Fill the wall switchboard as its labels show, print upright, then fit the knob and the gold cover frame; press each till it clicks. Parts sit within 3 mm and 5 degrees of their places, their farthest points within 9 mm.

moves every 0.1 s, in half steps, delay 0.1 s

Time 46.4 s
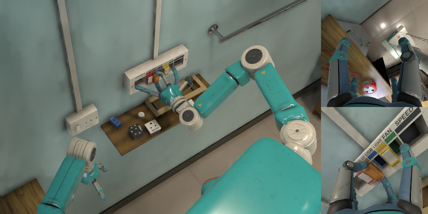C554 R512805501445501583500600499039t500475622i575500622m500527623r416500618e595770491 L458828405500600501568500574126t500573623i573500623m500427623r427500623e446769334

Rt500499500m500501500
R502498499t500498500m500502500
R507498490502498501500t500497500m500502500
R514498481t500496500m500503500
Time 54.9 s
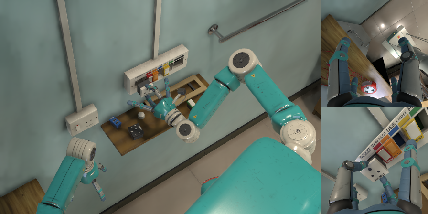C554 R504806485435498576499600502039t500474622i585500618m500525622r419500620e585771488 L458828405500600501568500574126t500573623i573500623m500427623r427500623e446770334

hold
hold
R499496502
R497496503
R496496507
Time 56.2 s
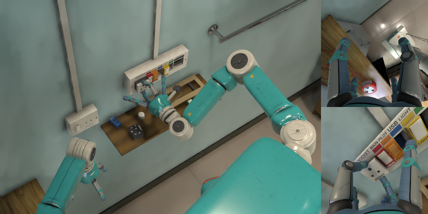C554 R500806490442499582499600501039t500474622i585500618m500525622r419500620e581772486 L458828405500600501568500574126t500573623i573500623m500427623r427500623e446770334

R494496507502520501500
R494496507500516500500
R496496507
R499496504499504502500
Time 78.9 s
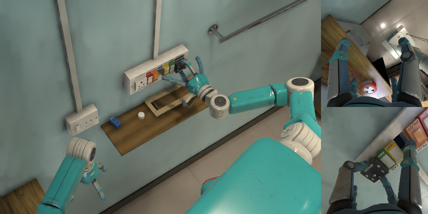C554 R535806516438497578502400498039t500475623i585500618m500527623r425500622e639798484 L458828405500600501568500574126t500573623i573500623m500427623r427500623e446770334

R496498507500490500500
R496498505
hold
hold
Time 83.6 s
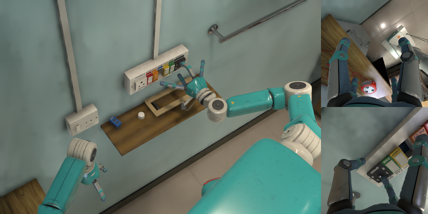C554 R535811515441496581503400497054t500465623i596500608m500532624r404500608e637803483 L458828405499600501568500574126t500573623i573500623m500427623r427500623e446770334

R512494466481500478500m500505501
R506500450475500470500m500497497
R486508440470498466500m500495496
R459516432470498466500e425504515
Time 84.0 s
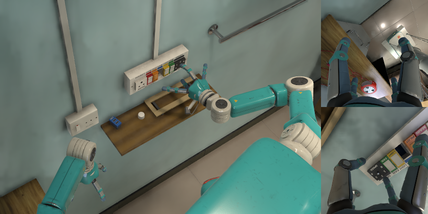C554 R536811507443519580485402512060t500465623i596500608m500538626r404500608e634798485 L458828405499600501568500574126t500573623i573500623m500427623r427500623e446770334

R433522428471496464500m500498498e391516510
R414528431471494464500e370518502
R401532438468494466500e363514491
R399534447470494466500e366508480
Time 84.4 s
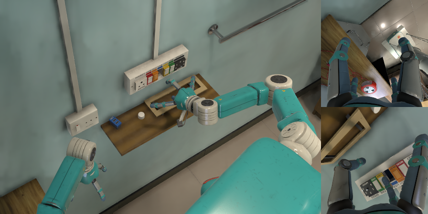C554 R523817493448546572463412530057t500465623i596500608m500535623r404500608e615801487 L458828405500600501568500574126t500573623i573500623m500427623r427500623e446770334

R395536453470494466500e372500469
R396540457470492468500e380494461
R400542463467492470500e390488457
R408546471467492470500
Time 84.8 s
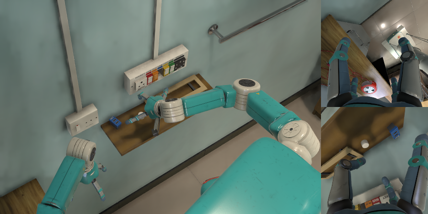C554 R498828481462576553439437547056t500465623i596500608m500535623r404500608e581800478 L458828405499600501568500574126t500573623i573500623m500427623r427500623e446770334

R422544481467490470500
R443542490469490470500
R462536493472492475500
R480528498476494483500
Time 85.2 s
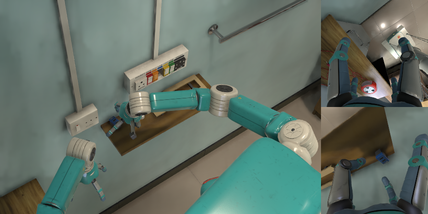C554 R482838477479593530424465554056t500465623i596500608m500535623r404500608e564796467 L458828405500600501568500574126t500573623i573500623m500427623r427500623e446770334

R493518502484496489500
R501508502
hold
hold
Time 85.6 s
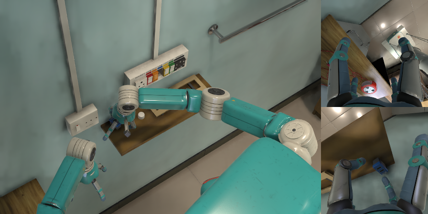C554 R480842477485597520420476555056t500465623i596500608m500535623r404500608e561795465 L458828405500600501568500574126t500573623i573500623m500427623r427500623e446770334

hold
hold
R502498501492490491500
R506496502484480483500
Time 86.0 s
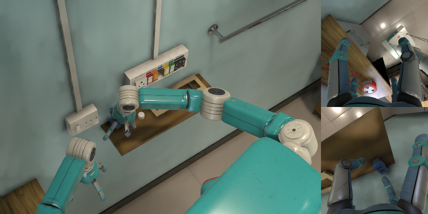C554 R481842477487598518418479553056t500465623i596500608m500535623r404500608e560794465 L458828405500600501568500574126t500573623i573500623m500427623r427500623e446770334

R506496502481476480500
R506500502482476482500
R504506501488486490500
R502512499
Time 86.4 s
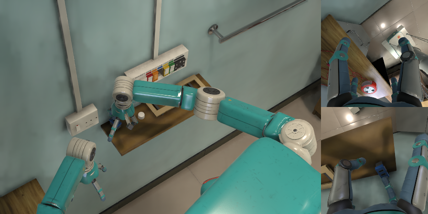C554 R482843477497600504409495542056t500465623i596500608m500535623r404500608e555789461 L458828405500600501568500574126t500573623i573500623m500427623r427500623e446770334

R502514499
R502512499
R507506492
R513504483
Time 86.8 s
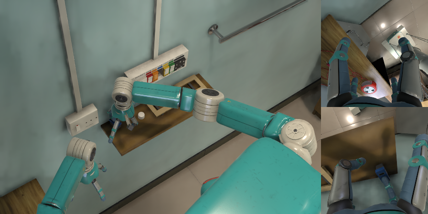C554 R482845476496600504409495541056t500465623i596500608m500534622r404500608e555790461 L458828405500600501568500574126t500573623i573500623m500427623r427500623e446770334

R520502475
R525502470m500500501
R523502471
R518502480
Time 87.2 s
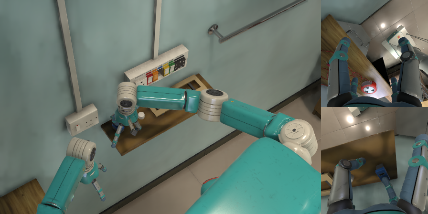C554 R486845471496600505409494541057t500465623i596500608m500535623r404500608e560795464 L458828405500600501568500574126t500573623i573500623m500427623r427500623e446770334

R512500489
R506498495m500499501
R501488498499508498500
R495480503497518497500
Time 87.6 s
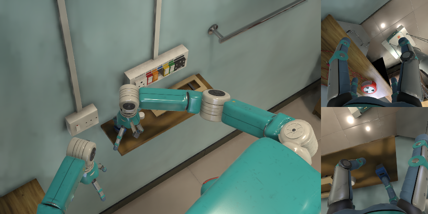C554 R487844470497600504410496543057t500465623i596500608m500535624r404500608e561795464 L458828405500600501568500574126t500573623i573500623m500427623r427500623e446770334

R481478509495528496500
R466480515495534496500
R467488513496530499500m500500499
R476498510498522499500
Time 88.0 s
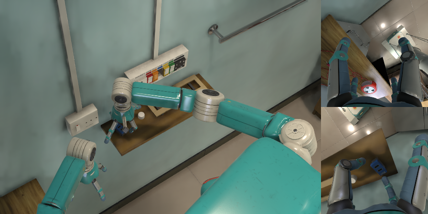C554 R481841472500600500422500562056t500465623i596500608m500535624r404500608e552788458 L458828405500600501568500574126t500573623i573500623m500427623r427500623e446770334

R490500505500512500500
R498498501500504500500
hold
hold
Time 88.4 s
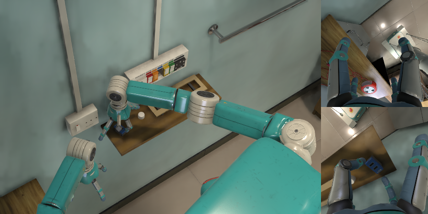C554 R479842473500600500425500566056t500465623i596500608m500535623r404500608e549785454 L458828405500600501568500574126t500573623i573500623m500427623r427500623e446770334

R501504498502486501500
R501512498502474501500
R501518498500480500500
R502518499
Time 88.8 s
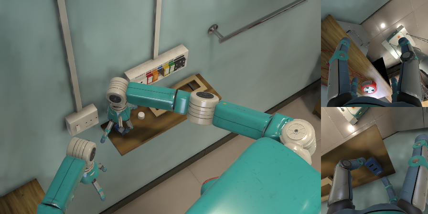C554 R479844473500600500418500557056t500465623i596500608m500535623r404500608e549786454 L458828405500600501568500574126t500573623i573500623m500427623r427500623e446770334

R503514497
R502510499
hold
R501498498
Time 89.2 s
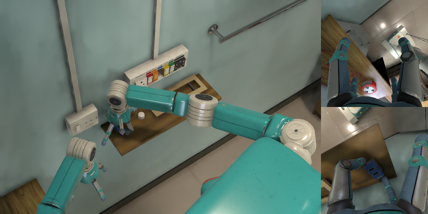C554 R479847473500600500417500556056t500465623i596500608m500535623r404500608e549787452 L458828405500600501568500574126t500573623i573500623m500427623r427500623e446770334

hold
hold
Rt500504500m500496500
Rt500512500m500489500
Rt500512500m500489500
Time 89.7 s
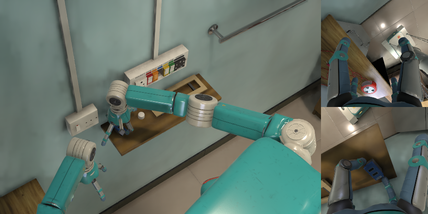C554 R479847473500600500417500556049t500469623i596500608m500531623r404500608e548787452 L458828405500600501568500574126t500573623i573500623m500427623r427500623e446770334

Rt500503499m500497499
Rt500510495i497500503m500484494r502500502
Rt500520490i495500504m500471485r504500504
Rt500526486m500464479r505500504
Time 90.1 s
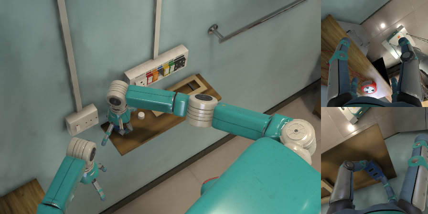C554 R479847473500600500417500556040t500474622i594500610m500527622r405500610e548787452 L458828405500600501568500574126t500573623i573500623m500427623r427500623e446770334

Ri495500504r506500505
Rt500525486i495500504m500465479r505500504
Rt500525487i495500504r505500504
Ri494500504r505500504
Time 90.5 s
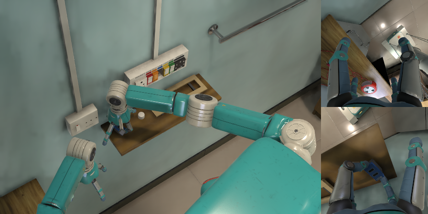C554 R479848473500600500417500556039t500475622i588500615m500527622r411500615e548787452 L458828405500600501568500574126t500573623i573500623m500427623r427500623e446770334

R502496499502498501500i494500504
R504490499507486504500
R509484498512472508500i495500503r502500501
R518478497520456510500e556532558
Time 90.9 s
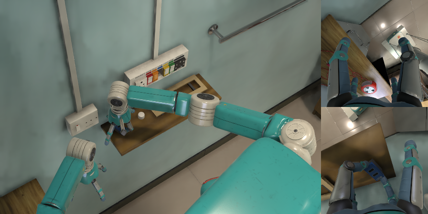C554 R479846473498600504414496550039t500475622i583500618m500527622r414500617e551788455 L458828405500600501568500574126t500573623i573500623m500427623r427500623e446770334

R526474495528446512500e563528564
R536470492532438511500i498500501m500464479r503500502
R546462491537432509500
R559454492544430505500
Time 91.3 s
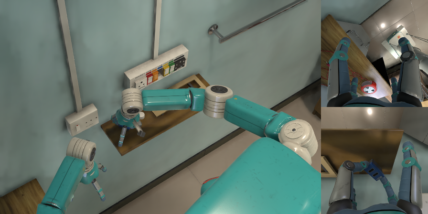C554 R487840473482595525402481500039t500475622i580500620m500527622r417500619e568795471 L458828405500600501568500574126t500573623i573500623m500427623r427500623e446770334

R568450495550430500500i498500501r501500500
R572448496552432494500
R573446499555434491500
R573446500558438488500r503500501
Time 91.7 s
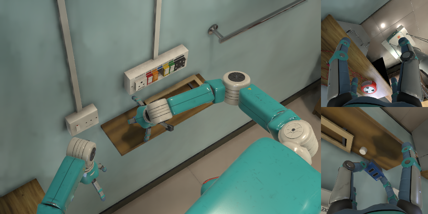C554 R500831473468583545413492452039t500475622i579500621m500527622r419500619e580792481 L458828405500600501568500574126t500573623i573500623m500427623r427500623e446770334

R572448504561442484500
R570448510564446481500i499500500r505500502
R570448518565452477500
R563446527568456474500e548430522
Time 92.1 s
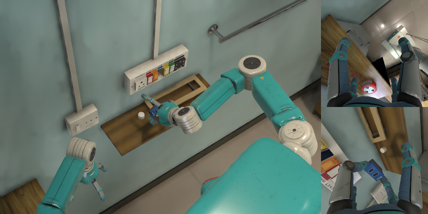C554 R517818476452559565446538425039t500475622i577500621m500527622r423500621e595777491 L458828405500600501568500574126t500573623i573500623m500427623r427500623e446770334

R553448540570460473500i498500501r502500501
R539454551571466471500
R518464559574472467500
R498476558575478466500
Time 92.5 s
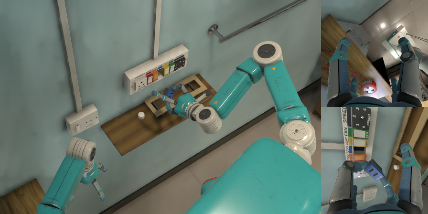C554 R525808488444532576478583449039t500475622i576500622m500527622r425500622e604765493 L458828405500600501568500574126t500573623i573500623m500427623r427500623e446770334

R486488548577482464500
R483494537572486467500
R486496525555492474500e472498496
R491498516538498484500e473498494
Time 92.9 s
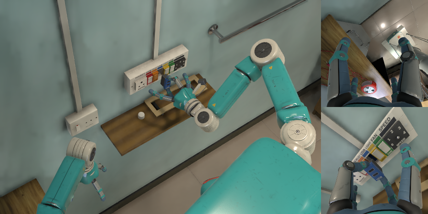C554 R522806497440505580504600496039t500475622i575500622m500527622r425500622e600763492 L458828405500600501568500574126t500573623i573500623m500427623r427500623e446770334

R496498507519500493500 Le500498500
R500498500
hold
hold
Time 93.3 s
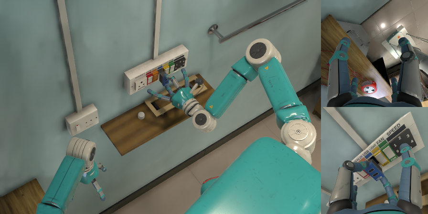C554 R521806498441500580507600505039t500475622i575500622m500527622r425500622e598763492 L458828405500600501568500574126t500573623i573500623m500427623r427500623e446770334

hold
hold
R499496502
R498494506
R497494510502502501500
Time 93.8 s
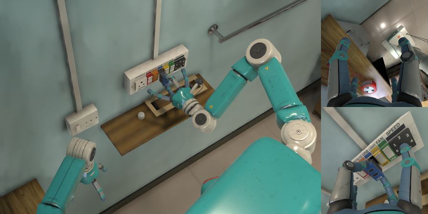C554 R521805498441501580507600504039t500475622i575500622m500527622r425500622e598763492 L458828405500600501568500574126t500573623i573500623m500427623r427500623e446770334

R495496509
R494498507500500500500
R496498507
R495496509
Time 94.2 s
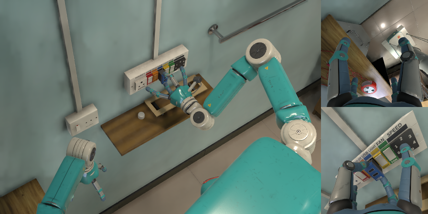C554 R519805501441500581507600505039t500475622i575500622m500527622r425500622e598763492 L458828405500600501568500574126t500573623i573500623m500427623r427500623e446770334

R495496509
R496496507
R496498507500502500500
R494498507
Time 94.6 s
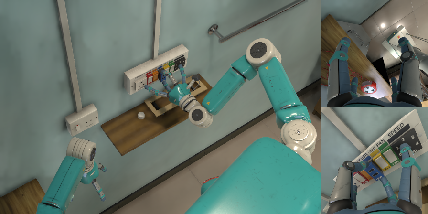C554 R518805502441500581507600505039t500475622i575500622m500527622r425500622e598762492 L458828405500600501568500574126t500573623i573500623m500427623r427500623e446770334

R493498508500502500500
R492496512
R492496514
R490498514
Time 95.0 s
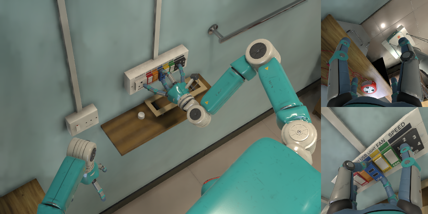C554 R517805504442501581507600505039t500475622i576500622m500527622r425500622e597763492 L458828405500600501568500574126t500573623i573500623m500427623r427500623e446770334

hold
hold
hold
R498496506t500516493m500474488
R500496500t500504499i499500500m500493498
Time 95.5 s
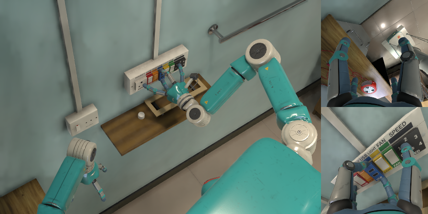C554 R517805504442501581507600505039t500475622i577500621m500527622r425500622e597763492 L458828405499600501568500574126t500573623i573500623m500427623r427500623e446770334

R500496500500500500500t500499500i501500500m500501500
R502496499t500498500i501500500m500502500
R507496492499500504500t500497500i500500501m500503500
R511498484498500508500t500495500i502500499m500504500r497500499
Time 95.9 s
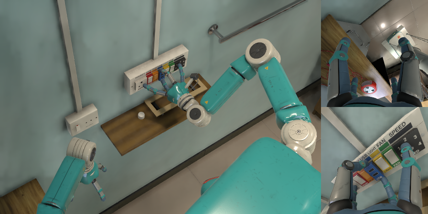C554 R518805503442500582506600504045t500472623i577500622m500530623r425500622e598763492 L458828405500600501568500574126t500573623i573500623m500427623r427500623e446770334

R514496481495500511500t500495500i509500495m500504500r489500494
R514490481495500511500t500496500i513500492r488500494
R510472486496500507500t500497500m500502500r489500493
R506458493r489500492
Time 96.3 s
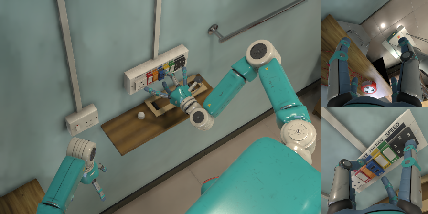C554 R520803500442499581500600501054t500467623i588500615m500534623r414500616e599763492 L458828405500600501568500574126t500573623i573500623m500427623r427500623e446770334

R501462498i504500497r491500493
R499478504i504500497
R495490509i504500497r496500497
R493494510i504500497
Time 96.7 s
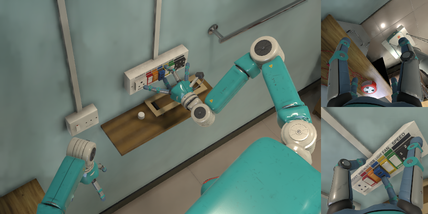C554 R519798501442499582499600500055t500466623i592500612m500534623r405500609e601760492 L458828405500600501568500574126t500573623i573500623m500427623r427500623e446770334

R490496514i503500497r499500499
R489496518i503500497
R487494523m500501501
R483494528m500502502r498500498
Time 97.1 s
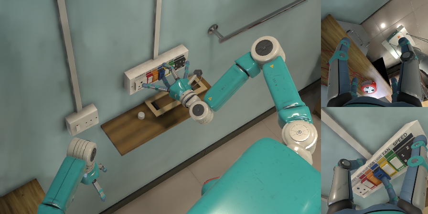C554 R518798502442501581500600499054t500466623i595500609m500533621r405500610e601760492 L458828405499600501568500574126t500573623i573500623m500427623r427500623e446770334

R481494530m500503503
R481492530m500504505
R487494523505502504500
R487492523m500507506
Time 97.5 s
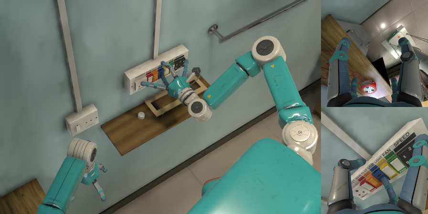C554 R517798504442502581501600499052t500466623i596500608m500531619r405500610e601760492 L459828405499600501568500574126t500573623i573500623m500427623r427500623e446770334

Rm500507507
Rm500508507
R488492521t500503501m500503506r499500499
R495494509503500503500t500509500m500500503
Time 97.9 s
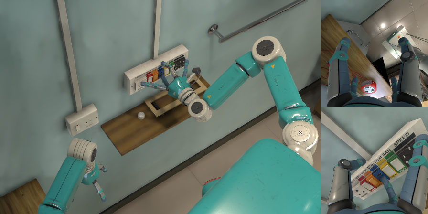C554 R518798504442502581501600498052t500466623i596500608m500531621r405500610e601760492 L459828405499600501568500574126t500573623i573500623m500427623r427500623e446770334

R504496495500500500500t500504500m500498502e502490501
R508498488487502500500t500505500m500496501
R512498481472502502500t500503500m500496500
R517500472456506502500m500496499
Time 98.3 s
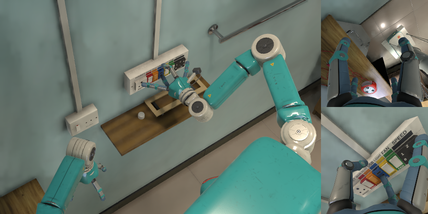C554 R519799501442511581502599487042t500473623i596500608m500528623r406500610e603757492 L458828405500600501568500574126t500573623i573500623m500427623r427500623e446770334

R516508467443510502500t500512496i497500503m500483494r501500500
R509524463437514500500t500504499i500500501m500494498r498500498
R504542459436516498500t500510496i496500503m500485494r500500499
R499554462436520498500t500494502i501500499m500507503r498500498
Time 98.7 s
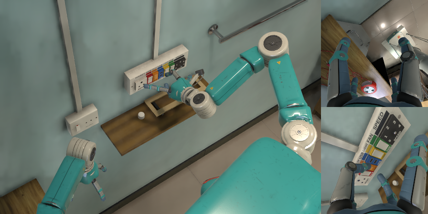C554 R521805493450547573498583445023t500481621i595500610m500517620r407500612e604756492 L458828405500600501568500574126t500573623i573500623m500427623r427500623e446770334

R493562467438524497500
R488568469440528493500i503500497r498500498e471522498
R484570475442530491500i503500497e470524497
R485570481445532490500i503500497
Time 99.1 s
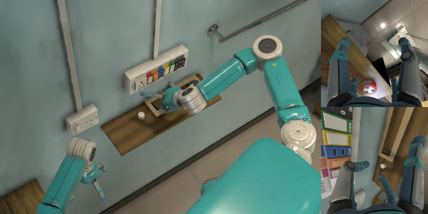C554 R518821487465578552486551415036t500475623i593500611m500524623r410500613e599761492 L458828405500600501568500574126t500573623i573500623m500427623r427500623e446769334

R486570483446534486500i502500498
R487570488447536482500r496500497
R488560492451538482500
R492550493452540478500i502500498
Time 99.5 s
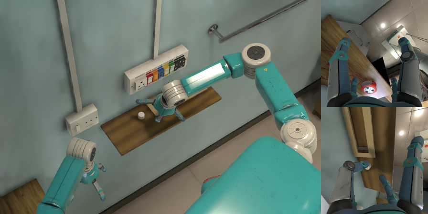C554 R515837484487596524464517408037t500475623i592500612m500525623r408500612e591770490 L458829405500600501568500574126t500573623i573500623m500427623r427500623e446769334

R495540496455538476500i502500498r497500497
R498528499464532479500i502500498r497500497
R500518500478522483500i502500498r497500497
R502508499488512490500r498500498
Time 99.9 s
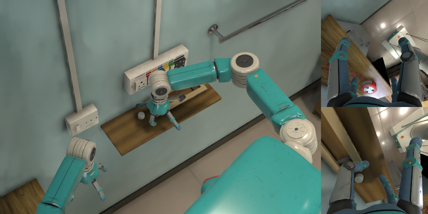C554 R515844483505600497444500417037t500475623i591500613m500525623r407500612e583776486 L458828405500600501568500574126t500573623i573500623m500427623r427500623e446769334

R502500499
Ri504500497
Rr498500498
R500498500r498500498
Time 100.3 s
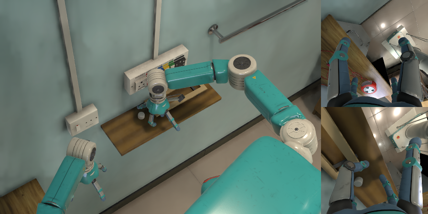C554 R515845483506600495443500418037t500475623i592500613m500525623r408500612e583777486 L458828405500600501568500574126t500573623i573500623m500427623r427500623e446769334

R499506502502500501500i503500497r498500498
R499516504i503500497
R499522502i503500497
R501520498
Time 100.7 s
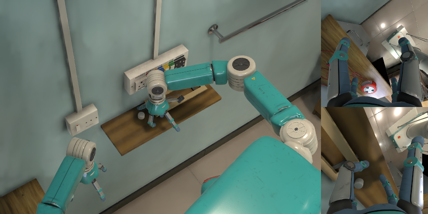C554 R514848483506600496443500418037t500475623i593500612m500525623r410500614e582779485 L458828405500600501568500574126t500573623i573500623m500427623r427500623e446769334

R502514499i503500497
R503510497i503500497
R507504490
R514498481
